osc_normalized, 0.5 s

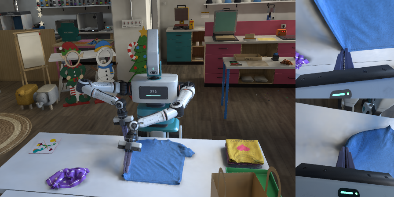R 327 -168 806, 7 10 -99, 4 99 10, 2. L 659 -98 794, 54 -10 -84, 6 99 -8, 4. Base. Camera 1928 264 1725, -92 -16 -35, -15 99 -4

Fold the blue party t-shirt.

[-0.025, -0.132, -0.005, -0.004, 0.004, 0.018, 1.00, -0.022, -0.111, -0.008, -0.098, 0.014, -0.058, 0.90, 0.000, 0.000, 0.000]
